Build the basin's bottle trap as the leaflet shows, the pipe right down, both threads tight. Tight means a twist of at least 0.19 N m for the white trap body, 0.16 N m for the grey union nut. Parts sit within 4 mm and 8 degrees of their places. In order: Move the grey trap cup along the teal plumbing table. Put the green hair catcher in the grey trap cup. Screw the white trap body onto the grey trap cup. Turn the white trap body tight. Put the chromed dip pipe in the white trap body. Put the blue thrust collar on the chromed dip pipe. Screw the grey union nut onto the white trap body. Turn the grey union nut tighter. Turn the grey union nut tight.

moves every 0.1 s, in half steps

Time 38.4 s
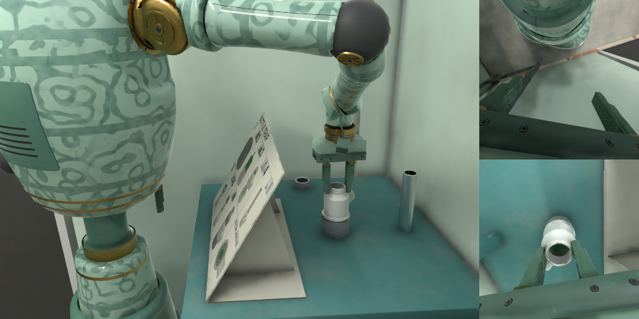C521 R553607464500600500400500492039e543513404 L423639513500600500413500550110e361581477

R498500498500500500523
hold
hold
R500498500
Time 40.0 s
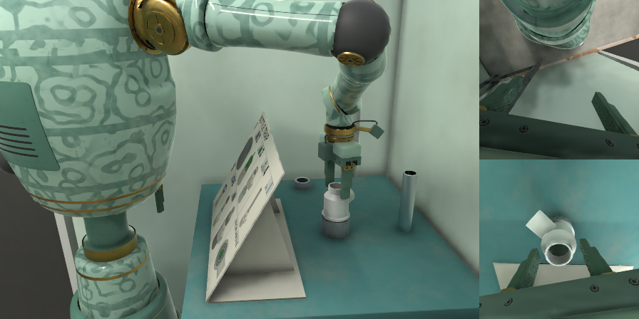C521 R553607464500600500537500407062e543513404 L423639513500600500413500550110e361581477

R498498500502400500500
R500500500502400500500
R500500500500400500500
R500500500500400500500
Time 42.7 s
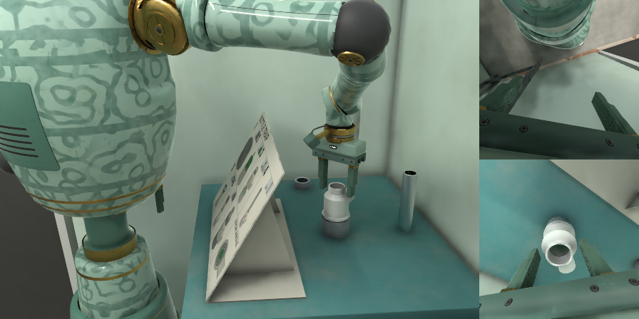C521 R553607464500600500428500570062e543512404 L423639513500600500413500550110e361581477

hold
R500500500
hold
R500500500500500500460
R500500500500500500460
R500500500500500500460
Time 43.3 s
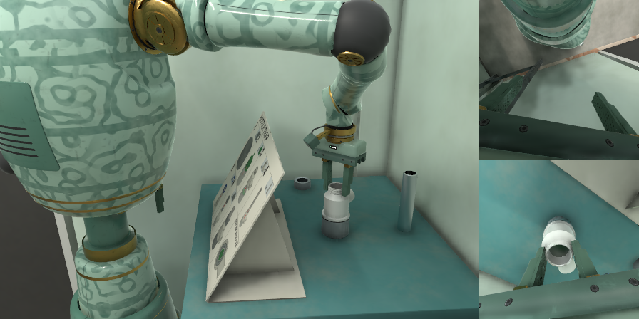C521 R553607463500600500428500570039e543512404 L423639513500600500413500550110e361581477

R500500500500500500490
R500504500500500500490
R500512500500500500490
R500516500
hold
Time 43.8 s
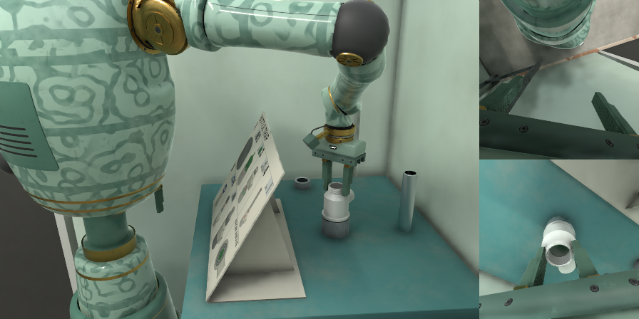C521 R553607464500600500428500570040e543513404 L423639513500600500413500550110e361581477

hold
hold
hold
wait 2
R500514498500524500500
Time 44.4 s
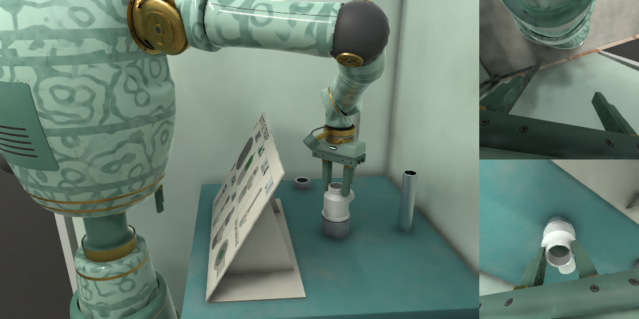C521 R553607464500600500428500570039e543513404 L423639513500600500413500550110e361581477

R500518498500566500500
R500520498500594500500
R500520498500604502500
R500520498500606502500
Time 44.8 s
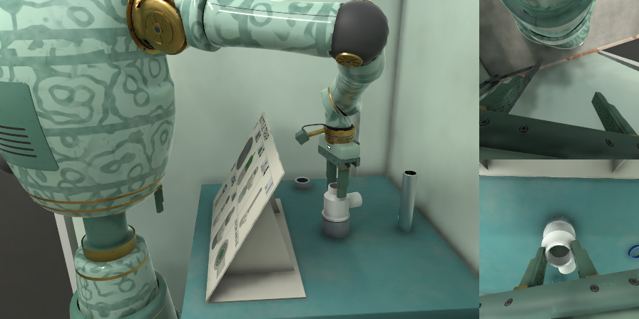C521 R553607464500600500483500599039e543513404 L423639513500600500413500550110e361581477

R498520498500606500500
R498522498500604500500
R500522498500606502500
R501522496500606502500
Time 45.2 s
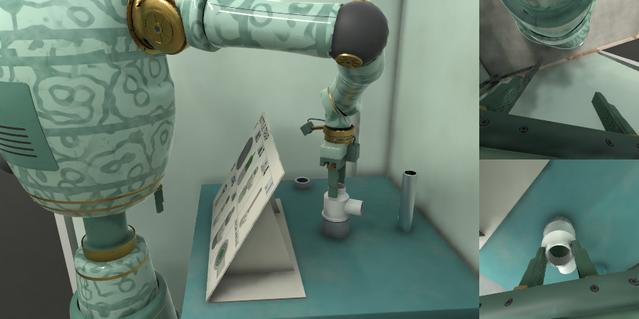C521 R553607464500600500559499581039e543513404 L423639513500600500413500550110e361581477

R499522496500604502500
R499522496500606500500
R499522496500606502500
R499522496500606502500
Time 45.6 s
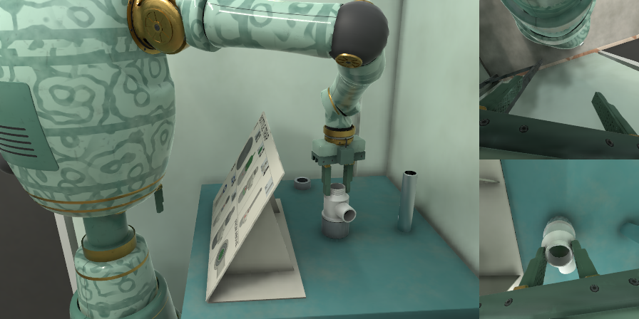C521 R553607464500600501599500513039e543513404 L423639513500600500413500550110e361581477

R499520496498604502500
R499522496500606502500
R497522495500606500500
R497522495498604502500
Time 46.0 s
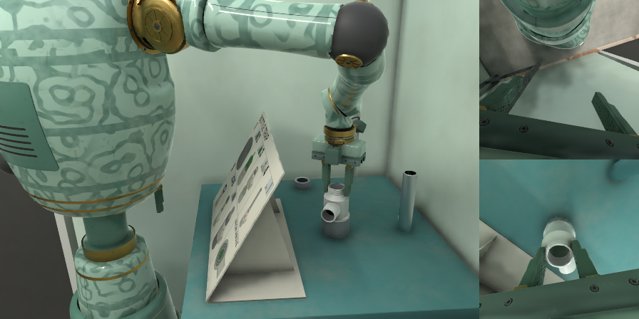C521 R553608464501600501579500438039e543514404 L423639513500600500413500550110e361581477

R497522495500606502500
R497522495500606502500
R497522497500604502500
R497522497500606502500
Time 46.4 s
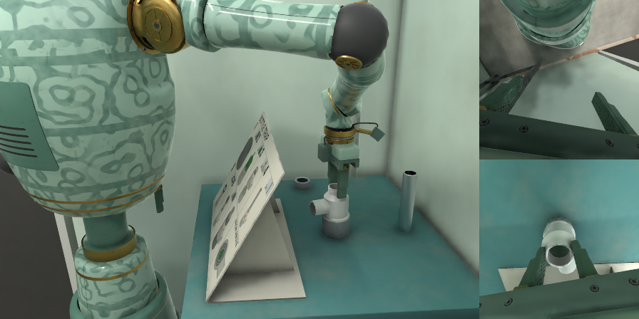C521 R553608464501600500510500400039e543514403 L423639513500600500413500550110e361581477

R497522497500604502500
R497522497500606502500
R497522497500606502500
R497524497500596502500
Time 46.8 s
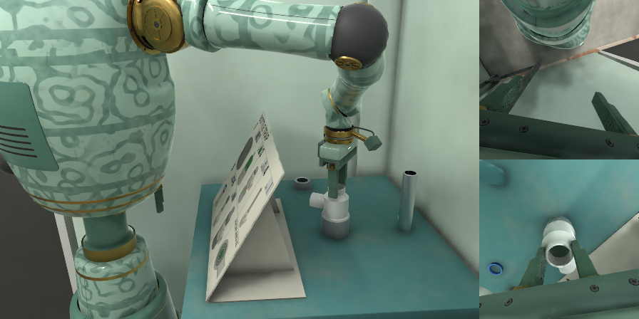C521 R553608464501600500444501417039e542514403 L423639513500600500413500550110e361581477

R497524497500580502500
R498522500500562502500
R498522500500548502500
R498522498500538502500
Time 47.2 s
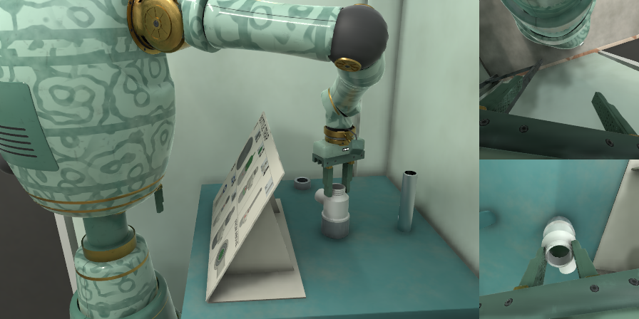C521 R553608464501600500407500463039e542515403 L423639513500600500413500550110e361581477

R498522498500532500500
R498522498500528500500
R498522498500528502500
R498522498500526502500
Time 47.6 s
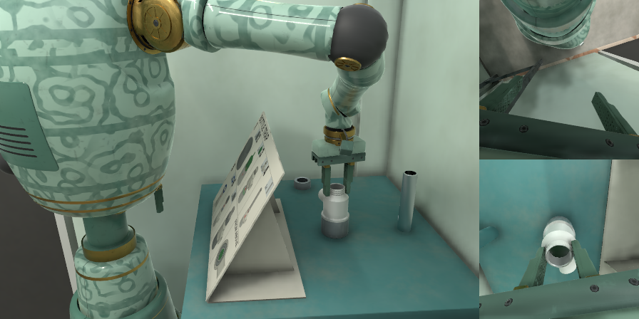C521 R553608464500600500401500484039e542515403 L423639513500600500413500550110e361581477

R498522498500518502500
R504502501500498500500
hold
R502502500
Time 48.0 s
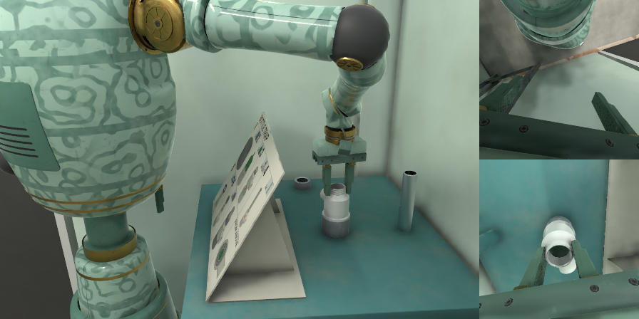C521 R554608464500600500401500487039e542514403 L423639513500600500413500550110e361581477

hold
hold
hold
R500502500500500500523
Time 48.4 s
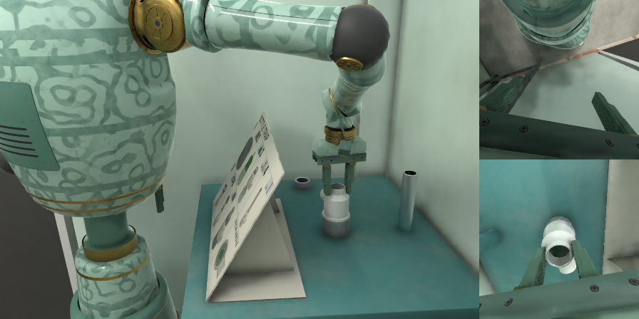C521 R553608464500600500401501487039e542514403 L423639513500600500413500550110e361581477

hold
hold
hold
R502490498500496502500
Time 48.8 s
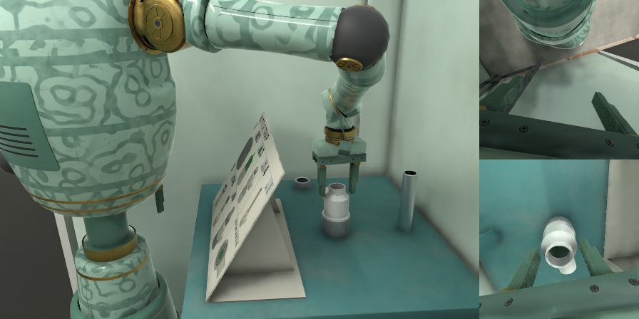C521 R553608464500600500401500487062e542515403 L423639513500600500413500550110e361581477

R506466499500486502500
R521448499498476502503
R545442500498474500500
R567446501500474500500
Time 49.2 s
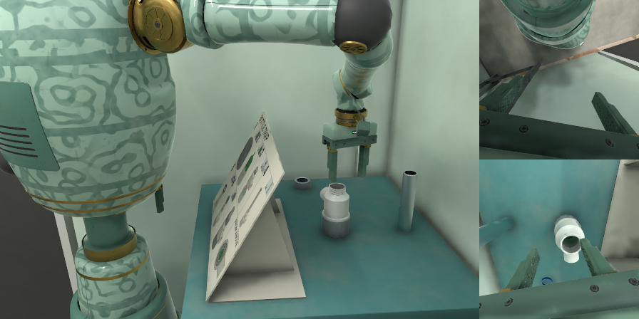C521 R561597464500600500405500470065e543508403 L423639513500600500413500550110e361581477

R578452499500474500500
R582460500500474500500
R584466501500474500500
R586472501500474500500
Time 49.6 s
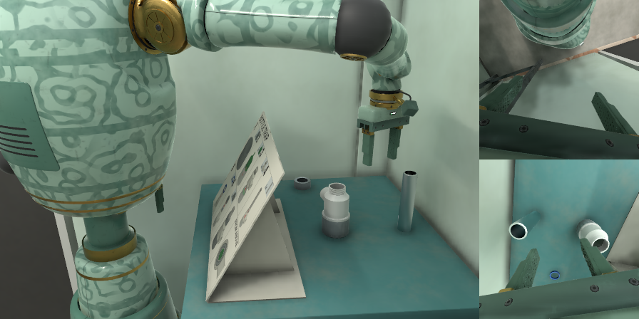C521 R579588464499600500412499452065e543511404 L423639513500600500413500550110e361581477

R590484500500474498500
R582500500498472498500
R557516501498472500500
R534520502498478498500
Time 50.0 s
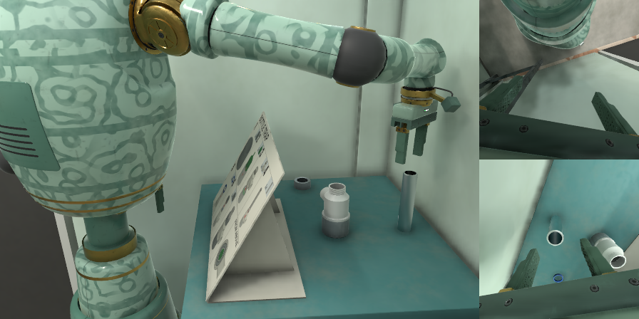C521 R594588464498600500424499435065e545522412 L423639513500600500413500550110e361581477

R516514500
hold
hold
R500500500500498500500
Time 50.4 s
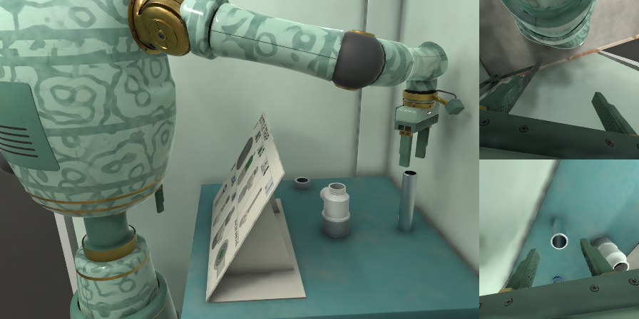C521 R595590464500600499426499433065e545524414 L423639513500600500413500550110e361581477

hold
hold
R498526500
R498552500500502498500
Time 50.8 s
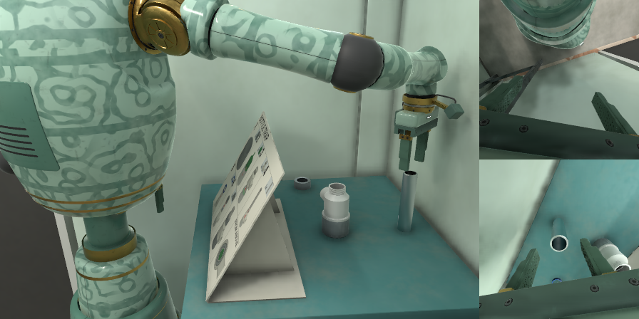C521 R595594464500600499426499432065e545525414 L423639513500600500413500550110e361581477

R500560500
R500556500500500500500
R498542500
R498526500
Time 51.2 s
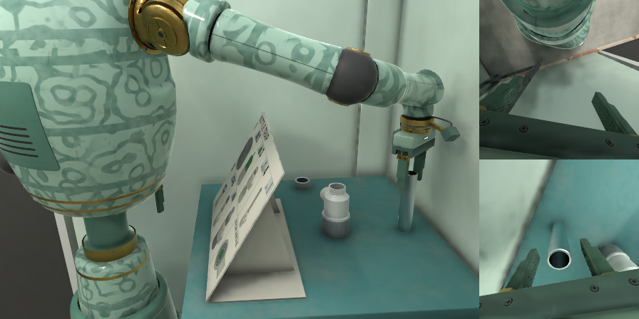C521 R595604464500600500426500433065e544531417 L423639513500600500413500550110e361581477

R500514500
hold
hold
R500498500500500500460
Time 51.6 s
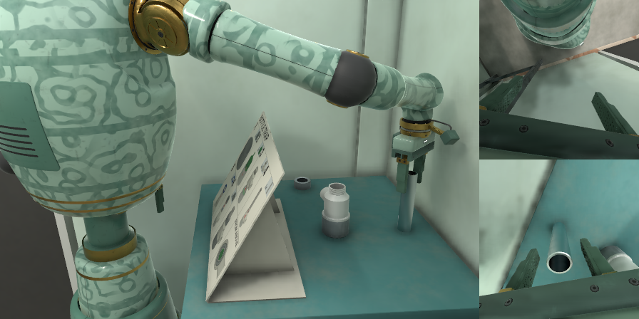C521 R595606464500600500426500433065e543532417 L423639513500600500413500550110e361581477

R498498500500500500460
R498500500500500500460
R500500500500500500468
hold
hold
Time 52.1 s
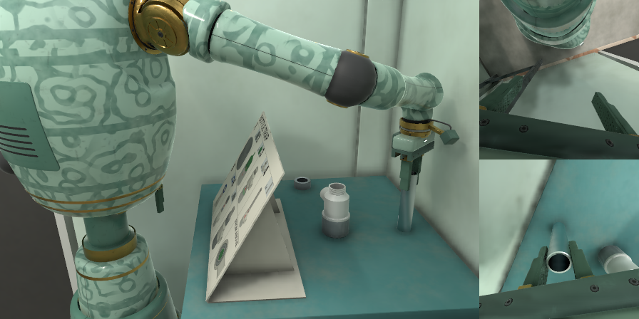C521 R595605464500600500426500433032e543532417 L423639513500600500413500550110e361581477

R496468499500486500500
R492434500500472500500
R476414499500466500500
R457410498500466500500
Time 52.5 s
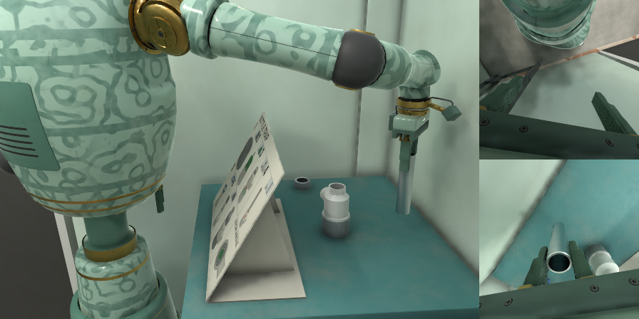C521 R593593464501600499439500421032e544524412 L423639513500600500413500550110e361581477

R442414501500466502500
R428420500502466502500
R418432502502466502500
R407442501499466504500
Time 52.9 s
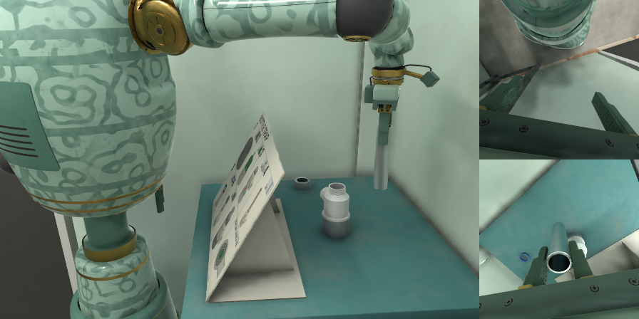C521 R575575464502600500464500407032e543504403 L423639513500600500413500550110e361581477

R400458499499466504500
R400472499502466502500
R416486499502466502500
R438496500500470502500
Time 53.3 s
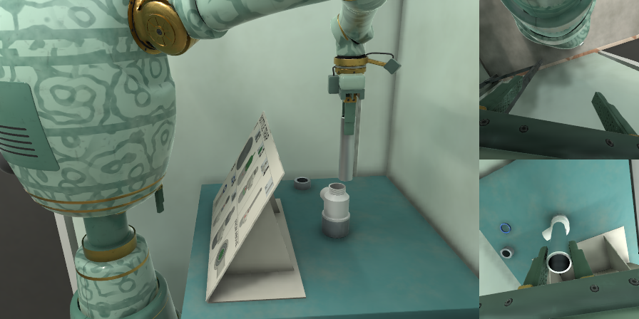C521 R556570464501600500490500401032e538489399 L423639513500600500413500550110e361581477

R467500501500482502500
R490500500500494502500
hold
hold
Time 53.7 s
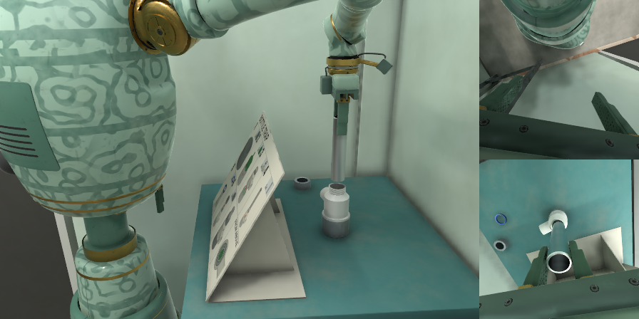C521 R553570464500600500495500400032e538488398 L423639513500600500413500550110e361581477

R500510502
R501522504
R501522504
R500516502
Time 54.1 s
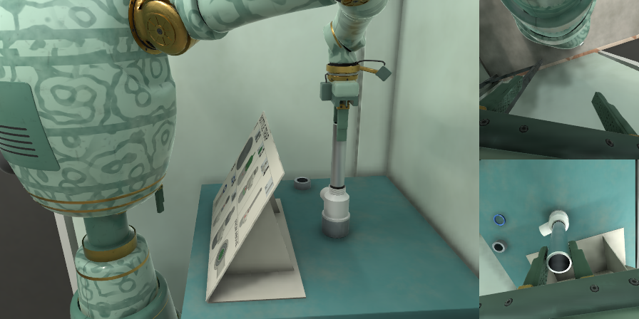C521 R553574465500600499495499400032e539491399 L423639513500600500413500550110e361581477

R498512500
R498516500
R500526500
R500538500502500500500
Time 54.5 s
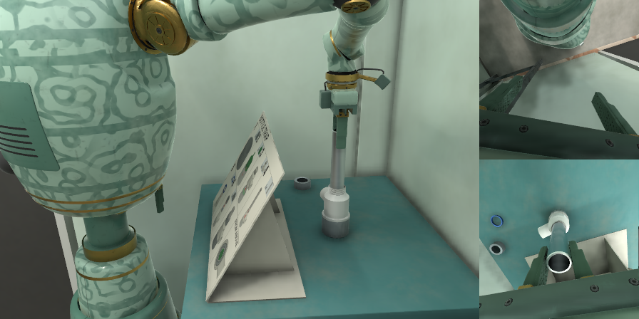C521 R553579464500600500495500400032e540493400 L423639513500600500413500550110e361581477

R500550500
R500560500
R500562500
R498560500
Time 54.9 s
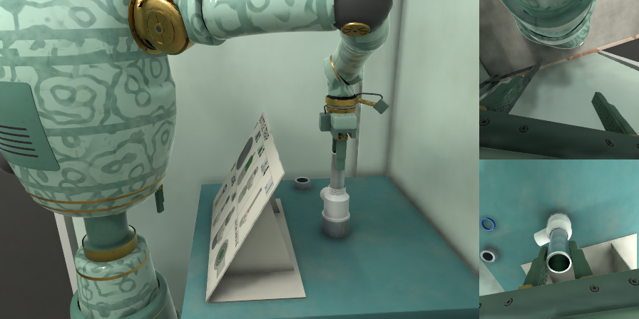C521 R553592464500600500495500400032e542501401 L423639513500600500413500550110e361581477

R500550500
R500540500
R498530500
R500520500
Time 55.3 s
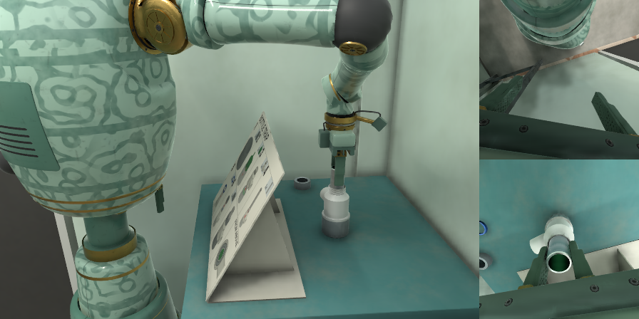C521 R553601464500600500495500400032e543508403 L423639513500600500413500550110e361581477

R500508500
hold
hold
hold
R500500500
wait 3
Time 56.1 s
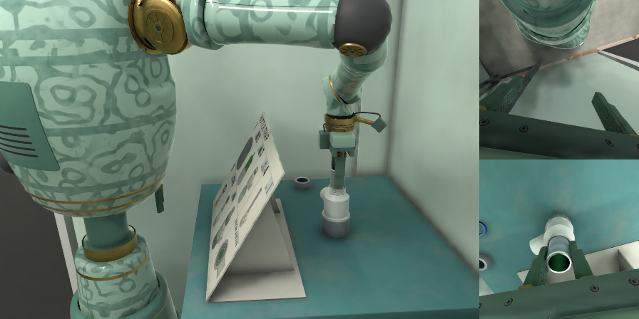C521 R553601464500600500495500400032e543509403 L423639513500600500413500550110e361581477

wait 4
R500500500500500500524
hold
hold
hold
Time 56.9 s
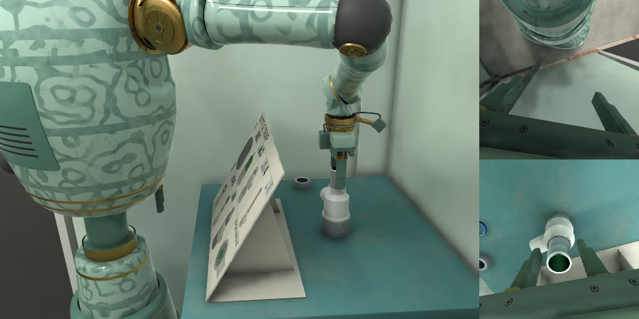C521 R553601464500600500495500400056e543509403 L423639513500600500413500550110e361581477

R500492500
R500468500
R501444506500496500514
R506434528500488500500
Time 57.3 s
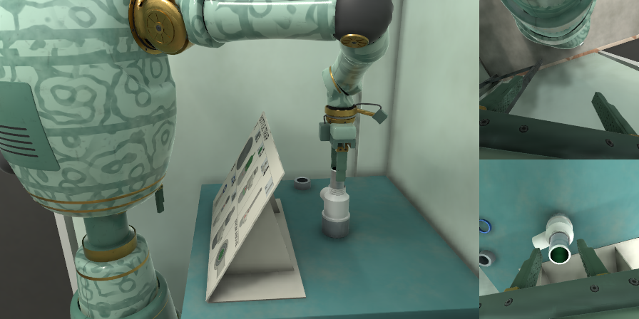C521 R553594465500600500496500400057e542505402 L423639513500600500413500550110e361581477

R515438553500478500500
R522464575500474500500
R524488590500474500500
R525510596500476500500
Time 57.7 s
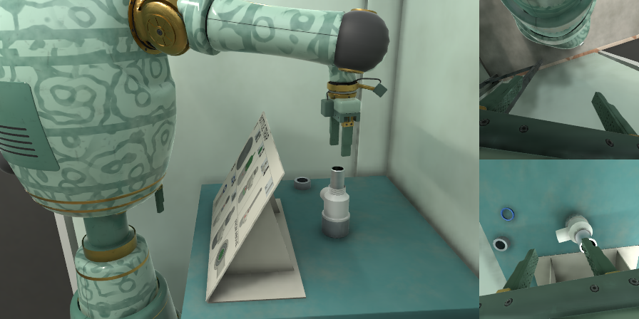C521 R557585480500600501514501401070e544520409 L423639513500600500413500550110e361581477

R523524596500476500500
R522536593500474500500
R521546587500474498500
R520556581500474498500
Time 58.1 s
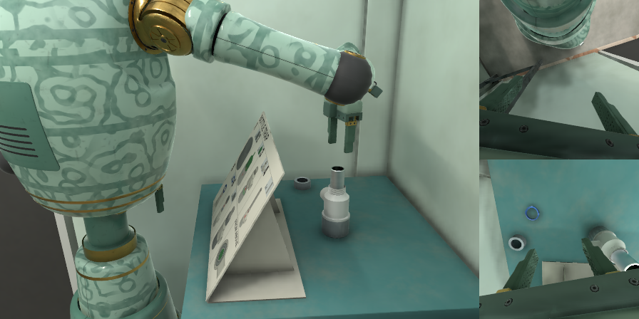C521 R562593500499600500532500405070e545535429 L423639513500600500413500550110e361581477

R518566574500474498500
R514576565500474498500e486526577
R512582554500474498500e482524570
R511588542502474498500
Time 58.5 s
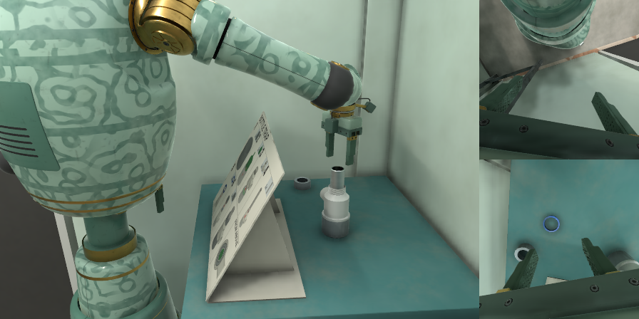C521 R566609514499600499550500414070e541541447 L423639513500600500413500550110e361581477

R508590528502474498500
R503574515501474496500
R501554506501476496500
R500528502500486498500
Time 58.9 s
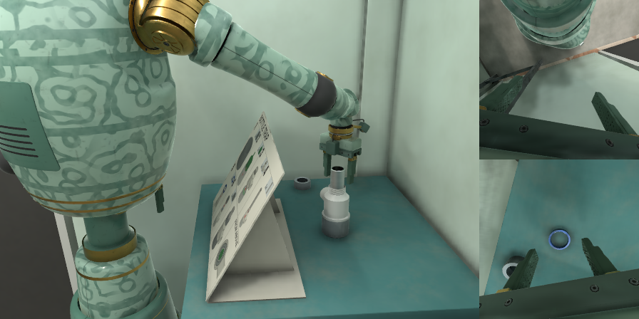C521 R567625518500600500566500425070e536547456 L423639513500600500413500550110e361581477

R500508500
hold
hold
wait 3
R500500498
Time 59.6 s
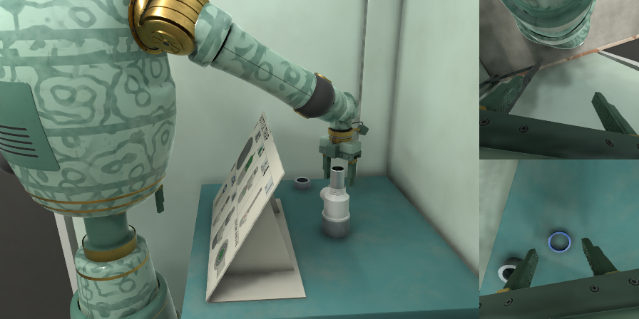C521 R567626518500600500567500426070e536547457 L423639513500600500413500550110e361581477

hold
hold
R498502500
R498514500
R500526500
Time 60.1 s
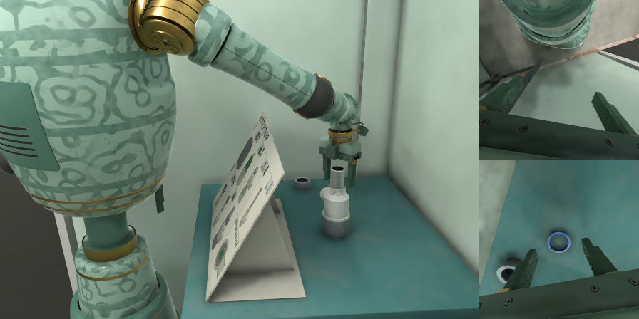C521 R567627518500600500567500426070e535548457 L423639513500600500413500550110e361581477

R500528500
R500526500502500500500
R500520500
R500512500
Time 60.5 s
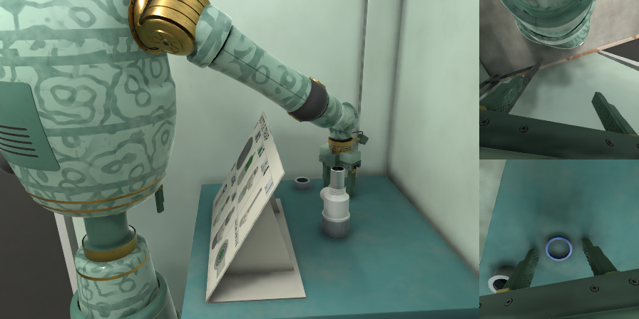C521 R567633518500600500567501426070e533550460 L423639513500600500413500550110e361581477

hold
R500502500
R500500500500500500460
R500500500500500500460
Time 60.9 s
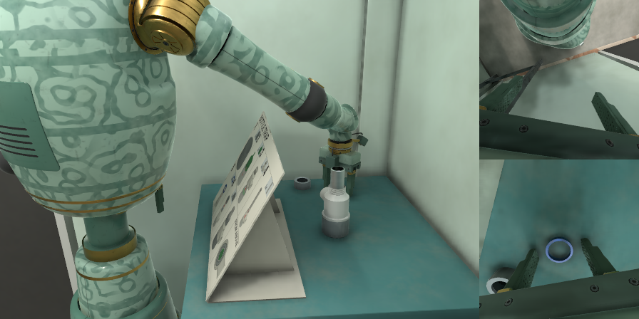C521 R567634518500600501567501426053e532550460 L423639513500600500413500550110e361581477

R500498500500500500460
R500498500500500500490
R500500500500500500490
R500500500500500500490
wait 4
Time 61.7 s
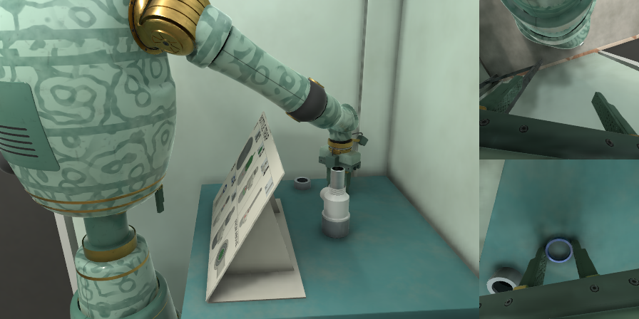C521 R567634518500600501567501426040e532550460 L423639513500600500413500550110e361581477

R500470498500486500500
R499438494500470500500
R496418483500466500500
R491412469500466502500
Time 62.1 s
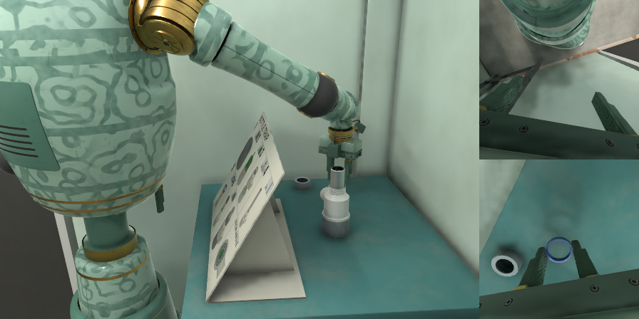C521 R567622516501600501579500439040e538545452 L423639513500600500413500550110e361581477

R486412456498466502500
R483416447498466502500
R483424439499466504500
R481430430499466504500
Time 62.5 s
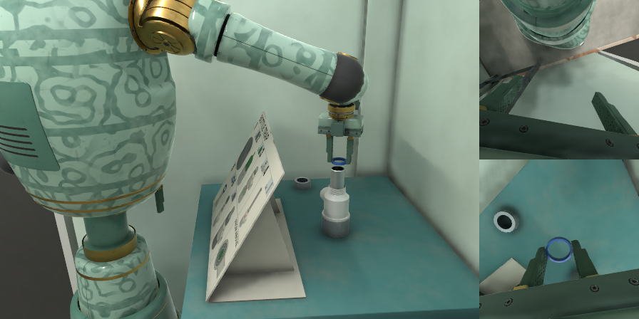C521 R564604505501600501592500461040e545534436 L423639513500600500413500550110e361581477

R479438421498466502500
R478444417498466502500
R475454412499466504500
R476462408499466504500
